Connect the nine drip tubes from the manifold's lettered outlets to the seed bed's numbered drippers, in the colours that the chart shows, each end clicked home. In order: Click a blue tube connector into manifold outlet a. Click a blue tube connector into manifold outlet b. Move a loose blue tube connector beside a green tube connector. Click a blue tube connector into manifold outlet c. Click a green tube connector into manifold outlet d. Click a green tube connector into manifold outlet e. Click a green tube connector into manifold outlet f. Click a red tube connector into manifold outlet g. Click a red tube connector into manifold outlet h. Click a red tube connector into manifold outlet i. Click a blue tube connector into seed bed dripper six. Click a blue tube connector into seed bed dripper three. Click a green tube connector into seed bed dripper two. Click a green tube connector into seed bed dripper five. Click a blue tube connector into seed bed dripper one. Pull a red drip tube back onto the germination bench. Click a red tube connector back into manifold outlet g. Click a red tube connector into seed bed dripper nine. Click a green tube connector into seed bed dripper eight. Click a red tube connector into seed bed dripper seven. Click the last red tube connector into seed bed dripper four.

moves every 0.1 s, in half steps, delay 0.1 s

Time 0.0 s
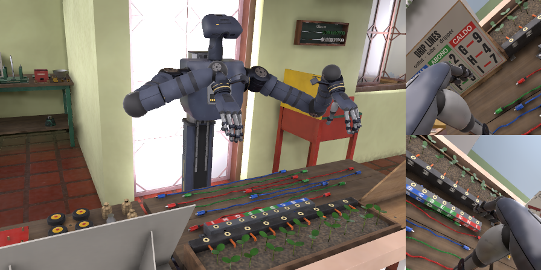C518 R527584516500600500538500408096t515488623i521606624m504606625r487607622l472604602e442567534 L638587559500600500462500592096t515512623i521394624m504394625r487393622l472396602e644588643

hold
Rm500498500
Ri498500500m500481499r500489501l500498501
Ri496500500m500456485r500458494l502476507
Ri495500500m502445462r502437467l506446496
Rm502459456r503450448l507439468
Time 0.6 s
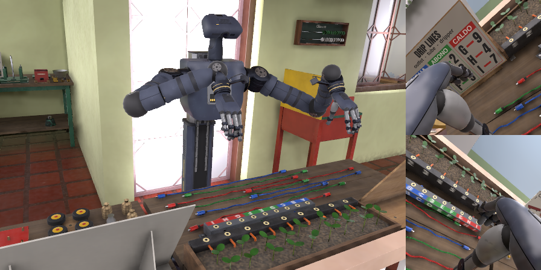C518 R527584516500600500538500408086t515488623i518605624m504572617r487577620l473589608e442567534 L638587559500600500462500592096t515512623i521394624m504394625r487393622l472396602e644588643

Ri498500500m502483469r502477457l505462455
Rl501489465
Rm500499494l500500486
Rm500500496r500500498l500501494
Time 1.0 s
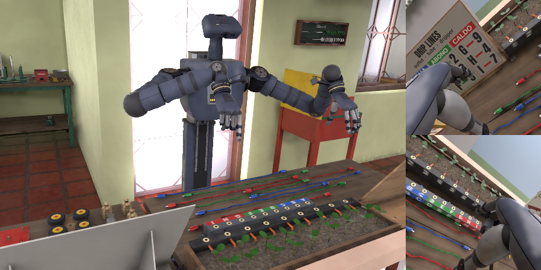C518 R527584516500600500538500408072t515488623i516605624m506544578r490539571l478538564e442567534 L638587559500600500462500592096t515512623i521394624m504394625r487393622l472396602e644588643

Rm500500497r500500498 Lm500502500
Rr500500498 Li498500500m500519499r500511501l500502501
Rr500500498 Li496500500m500544485r500542494l502524507
Li495500500m501555462r502563467l506554496
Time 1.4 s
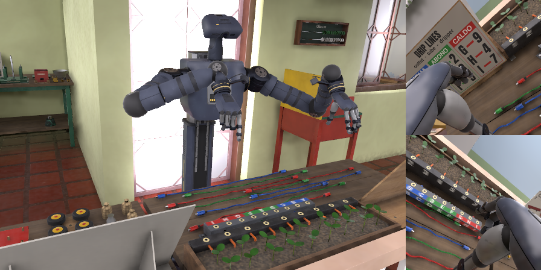C518 R527584516500600500538500408072t515488623i515605624m506544575r490539568l478539560e442567534 L638587559500600500462500592096t515512623i520394624m504406625r487401622l472398603e644588643

Lm502541456r503551448l507561468
Rr500501499 Li498500500m502517469r502523457l505538455
Lm501504488l501511465
Rr500501499 Lm500501494l500500486
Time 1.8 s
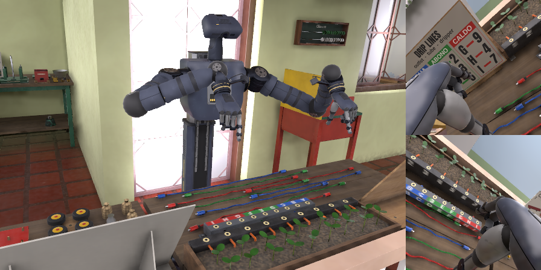C518 R527584516500600500538500408072t515488623i515605624m506544575r490540567l478539560e442567534 L638587559500600500462500592071t515512623i516395624m506456579r490461572l479462570e644588643

Lm500500495r500500498l500499494
R500494500 L500494500r500500498
R500480500e500482500 L500480500m500500499r500500498e500482500
R500464500e500464500 L500464500r500500498e500464500
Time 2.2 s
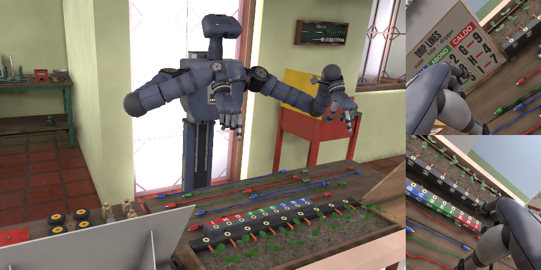C518 R527583516500600500538500408072t515488623i515605624m506544575r490540566l478539560e442567534 L638586559500600500462500592072t515512623i515394624m506456574r490461569l478461560e644588642

R498454501e500456500 L498454501e500456500
R499454502e500456500 L499454502r500500498e500456500
R500462500e498458501 L500462500r500499499e501458502
R500478500e498472501 L500478500r500499499e499472504
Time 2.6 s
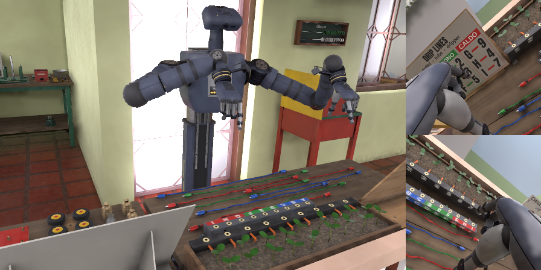C518 R526573516500600500538500408072t515488623i515605624m506544575r490540566l478539560e442558534 L638576559500600500462500592072t515512623i515394624m506457575r490461567l478461560e644579642

R500492500 L500492500
hold
hold
hold
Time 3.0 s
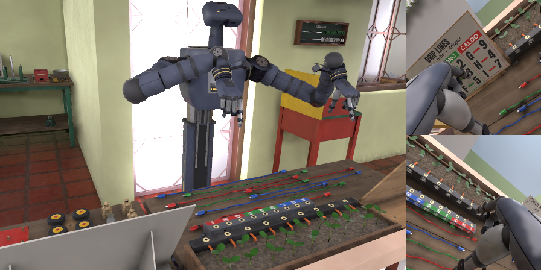C518 R527572516500600500538500408072t515488623i515605624m506544575r490540566l478539560e442554534 L638574559500600500462500592072t515512623i515394624m506457575r490460566l478461560e644576643

hold
B500500503
L500500500 B502500513
B504500529
R504500499 L504502501 B505500544
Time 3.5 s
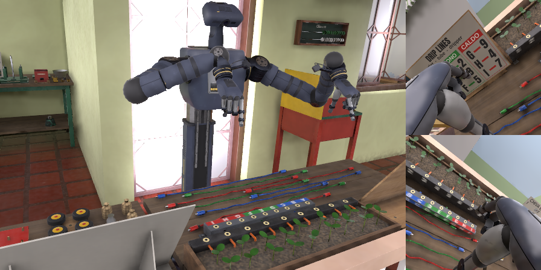C518 R528571516500600500540500408072t515488623i515605624m506544575r490540566l478539560e444554533 L639574561500600500460500592072t515512623i515394624m506457575r490460566l478461560e644576644

R506500500 B506500556
R505500503 L503500505 B508500564
B509501568
R500500500 B509501569
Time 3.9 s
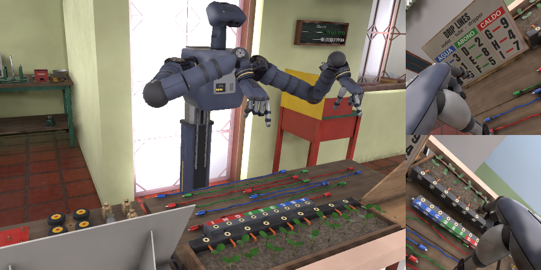C518 R552571518500600500554500416072t515488623i515605624m506544575r490540566l478539560e465554521 L654574581500600500446500584072t515512623i515394624m506457575r490460566l478461560e645576664

B508501566
B507500558
B506500547
B504500535
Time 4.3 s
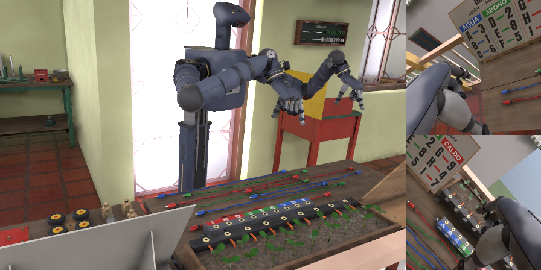C518 R579572526500600500570500428072t515488623i515605624m506544575r490540566l478539560e494554512 L667575608500600500430500572072t515512623i515394624m506457575r490460566l478461560e641576688

L497498497 B502500520
R495500497 B497500509
L497498497 B485500512
R494498502 B469500524
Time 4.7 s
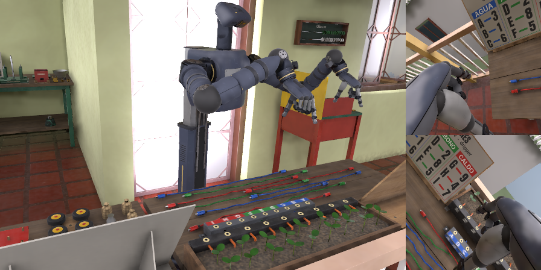C518 R588572531500600500575500434072t515488623i515605624m506544575r490540566l478539560e504554510 L670575618500600500425500566072t515512623i515394624m506457575r490460566l478461560e638576696

B457499535
R491490515 L492494517 B453498540
B458499536
B469499524
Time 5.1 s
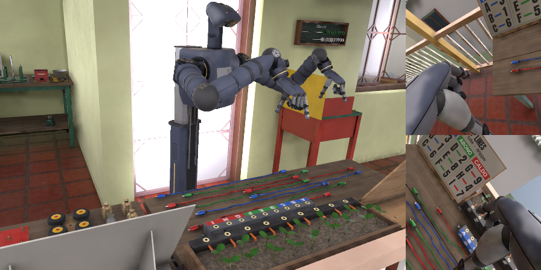C518 R585571549500600500581500441072t515488623i515606624m506544575r490540566l478539560e504554521 L658574644500600500419500559072t515512623i515394624m506457575r490460566l478461560e620576718

L506506484 B485500511
R507510486 L508506483
R506506492
hold
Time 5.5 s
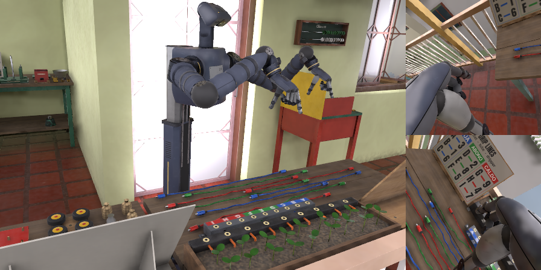C518 R583571558500600500583500445072t515488623i515606624m506544575r490540566l478539560e503554526 L652574656500600500417500555072t515512623i515394624m506457575r490460566l478461560e610576729

hold
hold
hold
hold
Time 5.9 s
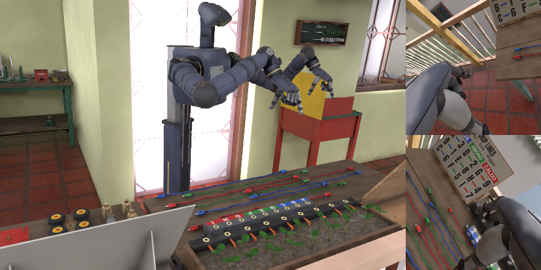C518 R583571558500600500583500445072t515488623i515606624m506544575r490540566l478539560e503554526 L652574656500600500417500555072t515512623i515394624m506457575r490460566l478461560e610576728

hold
hold
L488508495500508500500
L479518483498516501500
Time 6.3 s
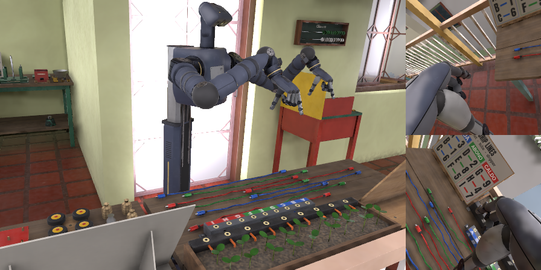C518 R583571557500600500583500445072t515488623i515606624m506544575r490540566l478539560e503554526 L652575655500600500417500555072t515512623i515394624m506457575r490460566l478461560e610576728

L467532469498522499500
L456544460498526499500
L446552454498528501500
L441558449498528501500
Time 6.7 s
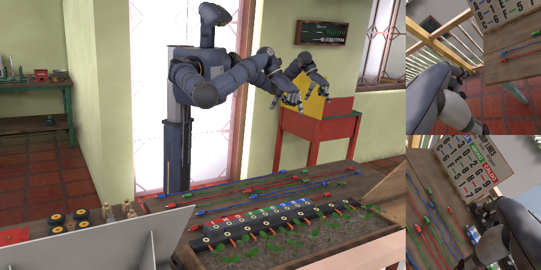C518 R583571557500600500583500445072t515488623i515606624m506544575r490540566l478539560e503554526 L645581649500600499426501568072t515512623i515394624m506457575r490460566l478461560e608580729

L439560448498528501500
L439562448498528501500
L441562447498528499500
L443564447498528499500
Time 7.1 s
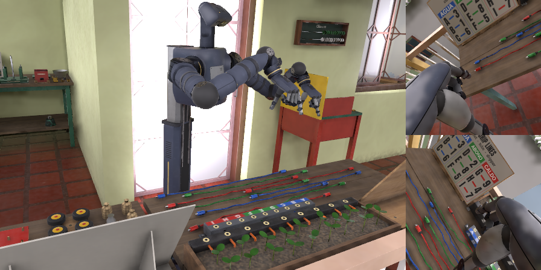C518 R583571557500600500583500445072t515488623i515606624m506544575r490540566l478539560e503554526 L632595638500600498443502582072t515512623i515394624m506457575r490460566l478461560e604588726

L443564449498528501500
L443564449498528501500
L443564449496528501500
L443566449496528499500
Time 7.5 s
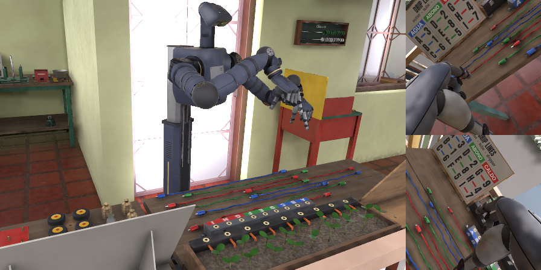C518 R583571557500600500583500445072t515488623i515606624m506544575r490540566l478539560e503554526 L619609626500600497462503592072t515512623i515394624m506457575r490460566l478461560e601596722

L445566448498528499500
L447568450498528501500
L449570449498528501500
L452572451498528499500
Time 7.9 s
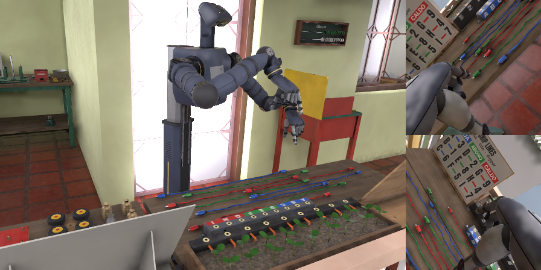C518 R583571557500600500583500445072t515488623i515606624m506544575r490540566l478539560e503554526 L607624615499600495483504598072t515512623i515394624m506457575r490460566l478461560e596603716

L457568455498528499500
L463564460496528501500
L473556468496528501500
L483548475498526499500
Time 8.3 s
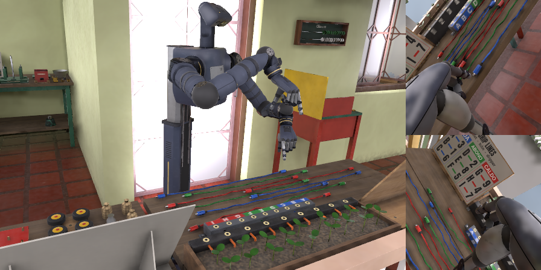C518 R583571557500600500583500445072t515488623i515606624m506544575r490540566l478539560e503554526 L597639605498600494504506600072t515512623i515394624m506457575r490460566l478461560e593608709

L493536483498522499500
L497526488498518501500
L503514489498510501500
L507502486
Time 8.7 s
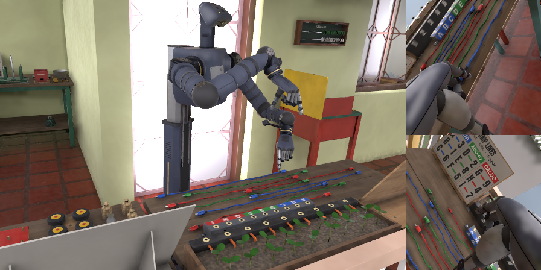C518 R583571557500600500583500445072t515488623i515606624m506544575r490540566l478539560e503554526 L595648600497600493522507597072t515512623i515394624m506457575r490460566l478461560e593609704

L508498483
L508500483
L508500483
L508500483
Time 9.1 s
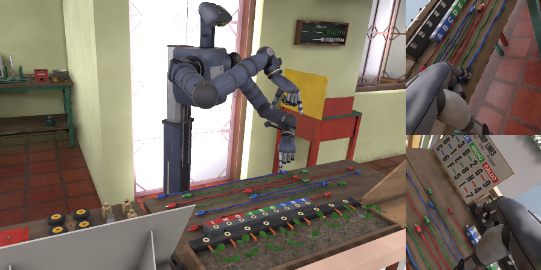C518 R583571557500600500583500445072t515488623i515606624m506544575r490540566l478539560e503554526 L596648597497600493523508597072t515512623i515394624m506457575r490460566l478461560e593609701

L508498483
L508500483
L508500483
L507498486t500496501i500504501
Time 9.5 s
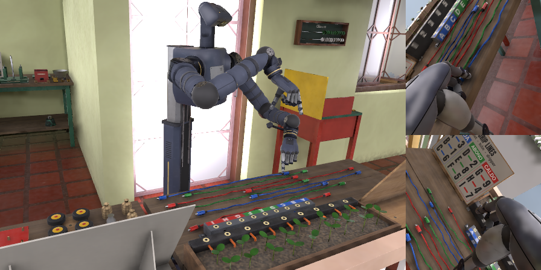C518 R583571557500600500583500445072t515488623i515606624m506544575r490540566l478539560e503554526 L598648593497600493523508597072t515512623i515394624m506457575r490460566l478461560e594608697

L501488498t500488501i500511501
L497478511i500512501
L491460521t500487500i500513500
L488442524t500488500i500513500
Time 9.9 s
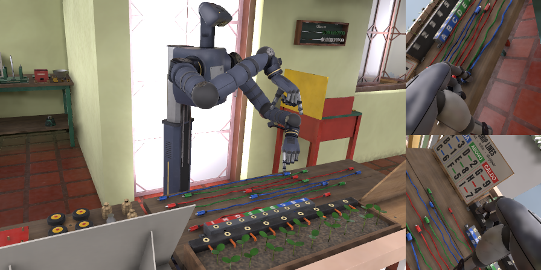C518 R583571557500600500583500445072t515488623i515606624m506544575r490540566l478539560e503554526 L599646592497600493523508597056t515502624i516405625m506457575r490460566l478461560e595607696

L490428523t500487500i500513500
L489420521t500486500i500513500
L490416517t500488500i500512500
L493416514t500490500i500511500
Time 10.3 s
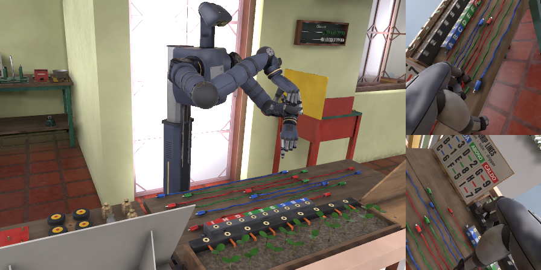C518 R583571557500600500583500445072t515488623i515606624m506544575r490540566l478539560e503554526 L596631597497600492523508597033t515487624i516421625m506457575r490460566l478461560e598604700

L494426510t500492500i500504500
L498440507t500498500i500504500
L499458502t500497500i499502500
L500472500t500497499i500504499l501500499
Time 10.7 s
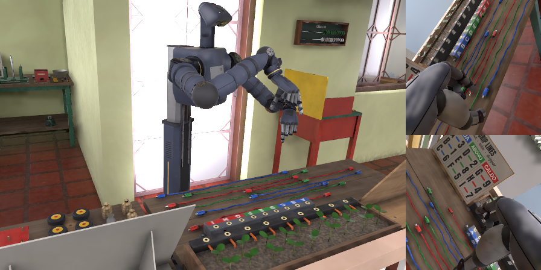C518 R583571557500600500583500445072t515488623i515606624m506544575r490540566l478539560e503554526 L595614600497600492523508597018t515477624i516430625m506457574r490460566l478461560e603599699

L498486501t501483496i502516496m500500497r500500498l501500498
Lt500496499i500504499m500500499r500500499l500500499
L500500500t501489497i501511497m500500498r500500498l500500498
Lt499508502i498491502m500500502r500500501l500500501
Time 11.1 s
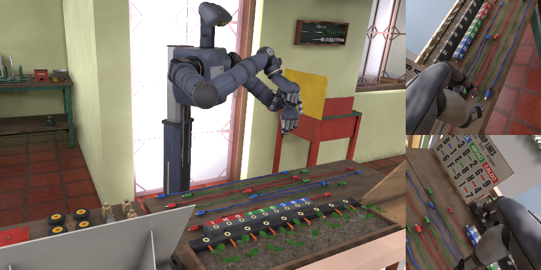C518 R583571557500600500583500445072t515488623i515606624m506544575r490540566l478539560e503554526 L595611600497600493523508597002t516466622i517441623m506457573r490460565l479461559e604598698

Rt500504501i500496501 L501500502
Rt500512501i500489501 L505498511498492501500
Ri500488501 L510496522497480503500
Rt500513500i500487500 L518494537495472503500
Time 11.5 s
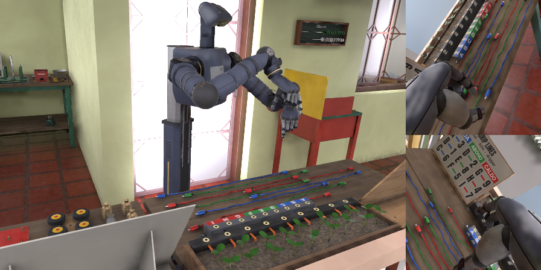C518 R583571557500600500583500445064t515493624i515600625m506544575r490540566l478539560e503554526 L595611601497600492521508597013t515473624i515433625m506457574r490460566l479461559e604598700

Rt500512500i500487500 L523494550495466503500
Rt500513500i500487500 L528492559493462504500
Rt500514500i500487500 L530490565493462504500
Rt500512500i500488500 L530490567493464504500
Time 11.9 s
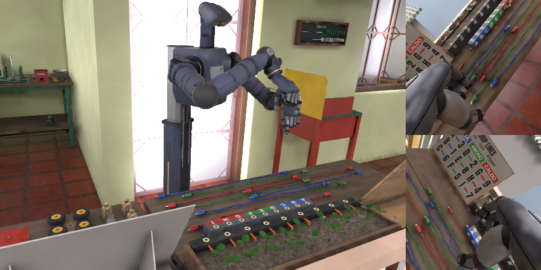C518 R583571557500600500583500445039t515509624i516583625m506544575r490540566l478539560e503554526 L600609611497599487495513599015t515474624i515433625m506457575r490460566l479461560e601599713

Rt500510500i500489500 L532490568493464504500e472494576
Rt500508500i500496500 L532490568495464503500
Rt500502500i500496500 L530490567495464505500
Rt500503500i499498500 L530490567493464506500
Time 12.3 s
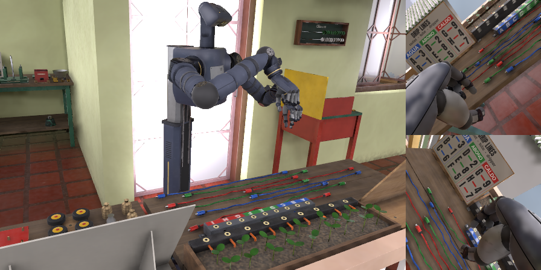C518 R583571557500600500583500445020t515522624i516570625m506544574r490540566l478539560e503554526 L608607626498598480468518593015t515474624i515433625m506457575r490460566l479461560e595597730

Rt500503499i500496499l501500499 L532492566493464504500
Rt501517496i502484496m500500497r500500497l501500498 L532490566495464503500
Rt500504499i500496499m500500499r500500499l500500499 L532490568495462503500
Rt501512497i501489497m500500498r500500498l500500498 L530490567495462503500e459480554
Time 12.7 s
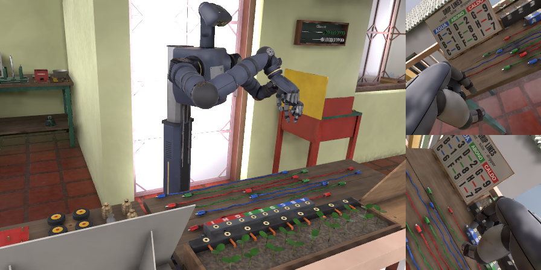C518 R583571558500600500583500445010t515528623i516564624m506544574r490540566l479539559e503554526 L615604640501597475443521579015t515474624i515433625m506457575r490460566l479461560e588592746

Rt499492502i498509502m500500502r500500501l500500501 L530492567495464503500e455486547
L532492566493464504500
L532490566493464504500
L532490568495462503500
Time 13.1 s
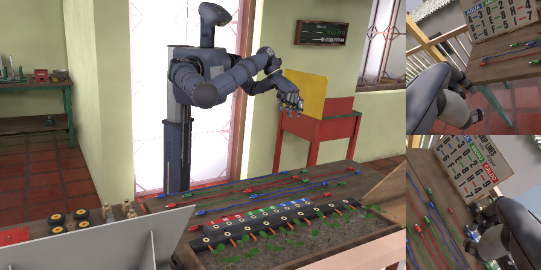C518 R583571557500600500583500445010t515529623i515564625m506544574r490540565l479539559e503554526 L622602655506595470422523559015t515474624i515433625m506457575r490460566l479461560e578588757

L530492567495462505500
L530492567495464505500
L532492566495464503500
L532492566493462504500
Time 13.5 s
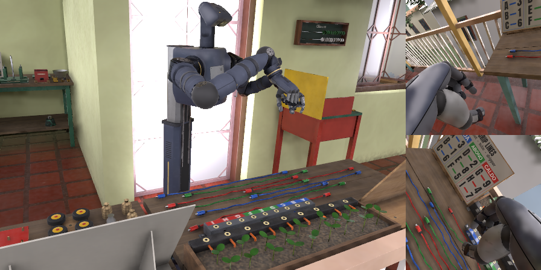C518 R583571557500600500583500445015t515526624i515567625m506544575r490540566l479539559e503554526 L629600669511594468408522534015t515474624i515433625m506457575r490460566l479461560e568591760

L530492565493462506500
L526492557495462505500
L521494546495464503500
L515496531495470503500
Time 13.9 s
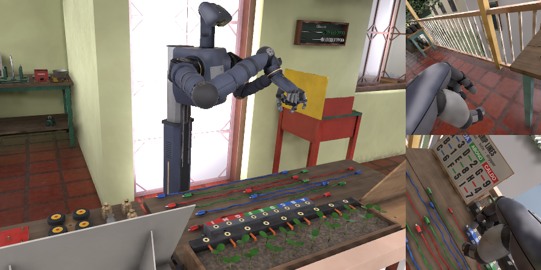C518 R583571558500600500583500445015t515526624i515567625m506544575r490540566l479539559e503554526 L636598683517593467402520505015t515474624i515433625m506457575r490460566l479461560e562595760

L511498520497476503500
L507498511498486501500
hold
hold
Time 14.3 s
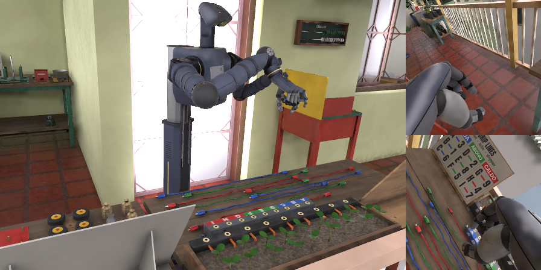C518 R583571557500600500583500445015t515526624i515567625m506544575r490540566l479539559e503554526 L638597688521592467403518487015t515474624i515433625m506457575r490460566l479461560e562598758

hold
hold
R503502503502500499500
R504504507505500497500
R507506513511500493500
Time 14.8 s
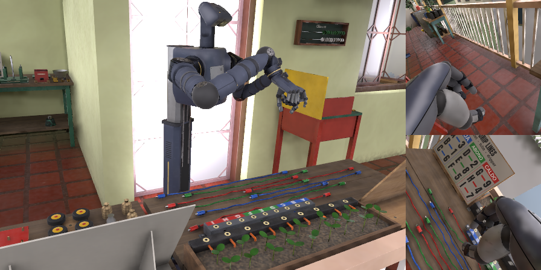C518 R584572558501600501583500445015t515526624i515567625m506544575r490540566l479539559e503554526 L638597688522592467403518487015t515474624i515433625m506457575r490460566l479461560e562598758

R511506518516500492500e494508500
R512508524520500491500e491508498
R516508529526500487500e489514499
R518508537531502485500e489518499
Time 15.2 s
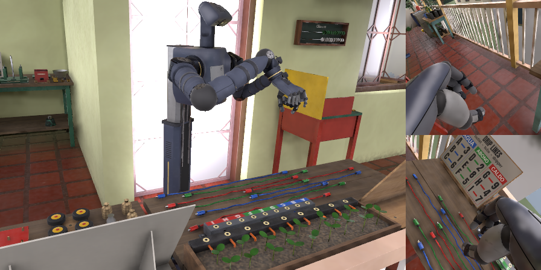C518 R587573563507599514583502445015t515526624i515567625m506544575r490540566l479539559e502556525 L638597688522592467403518487015t515474624i515433625m506457575r490460566l479461560e561597758

R519506540535502484500e487518499
R520502544539502483500e485518498
R519498547545504482500e481524499
R517492549551506482500e479530499
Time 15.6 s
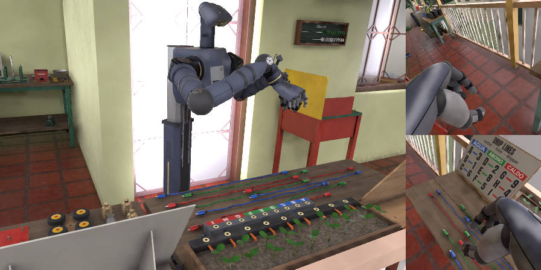C518 R591574574519589541583507445015t515526624i515567625m506544575r490540566l479539559e500560525 L638597688522592467403518487015t515474624i515433625m506457575r490460566l479461560e562598758

R516486552557506481500e477526500
R513478550561506482500e475526500
R510470545568508484500e474528503
R508460539573508485500e474530503
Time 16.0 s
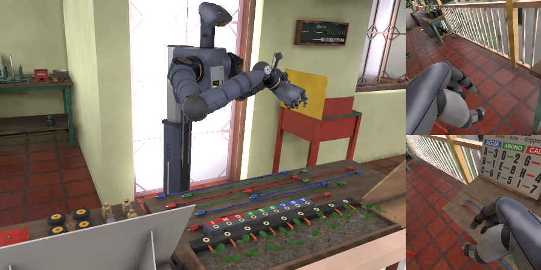C518 R595569586533560573582521447015t515526624i515567625m506544575r490540566l479539559e495566525 L638597688522592467403518487015t515474624i515433625m506457575r490460566l479461560e562598758

R504454532577508486500e472530503
R501446520579510487500e470528504
R496440507584510488500e469528506
R492436494588508489500e467528507
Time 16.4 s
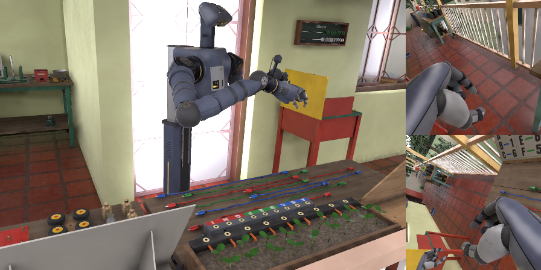C518 R597556593542506590582541459015t515526624i515567625m506544575r490540566l479539559e489572526 L638597688522592467403518487015t515474624i515433625m506457575r490460566l479461560e562598758

R488436478591506490500e467526507
R483438461593506490500e465524507
R481442443593506490500e463524508
R475448430594506488500e465522509
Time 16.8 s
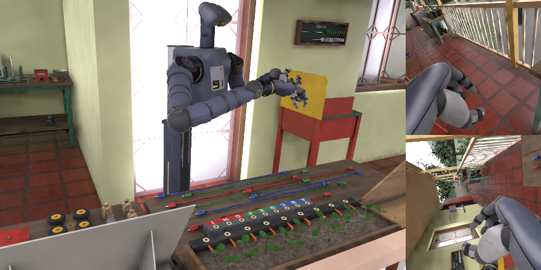C518 R594539585545444570584554489015t515526624i515567625m506544575r490540566l479539559e482578528 L638597688522592467403518487015t515474624i515433625m506457575r490460566l479461560e562598758

R470456417595504485500e465522509
R466466402595504483500e468522511
R461474390592506480500e470522512
R458490379591508476500e473522513
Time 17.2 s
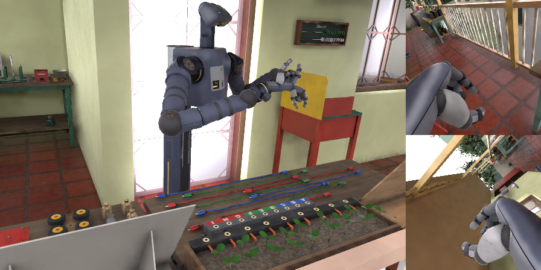C518 R587529563538408513589540521015t515526624i515567625m506544575r490540566l479539559e474582529 L638597688522592467403518487015t515474624i515433625m506457575r490460566l479461560e562598758

R452504372588510473500e477522514
R446520367585514471500e477522514
R442536366583520470500e483522515
R435552370579524469500e486522516
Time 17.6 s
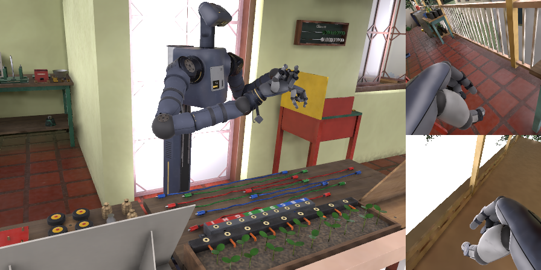C518 R574531532517415450596503527015t515526624i515567625m506544575r490540566l479539559e468586532 L638597688522592467403518487015t515474624i515433625m506457575r490460566l479461560e562598758

R430568378576528467500e488524518
R425582388572532468500e492524517
R420592401567536470500e492524517
R417600412563540473500e492524519
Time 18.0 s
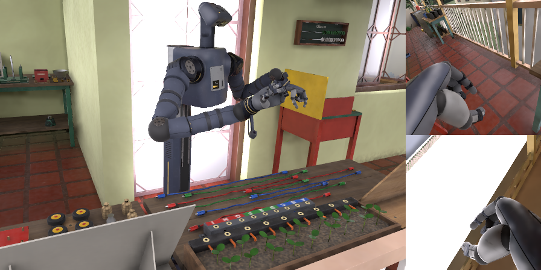C518 R557548505485455412596471499015t515526624i515567625m506544575r490540566l479539559e464590535 L638597688522592467403518487015t515474624i515433625m506457575r490460566l479461560e562598758

R414604426559542474500e494524518
R414606442556542477500e494522518
R416606456551542480500e496520518
R418602470547544483500e496518516
